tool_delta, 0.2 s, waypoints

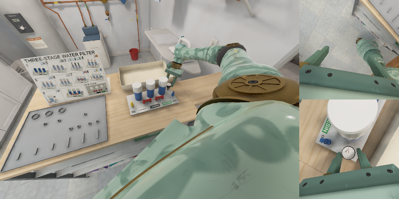R 143 508 536, -25 91 -34, -82 -1 57, 42. L -527 242 -196, 0 100 0, 73 0 69, 110. Base. Head -43 52. Camera 576, 0 79 61, 100 0 0

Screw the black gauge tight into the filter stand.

R500502501524500448460 L500500500 B500500500 E500500
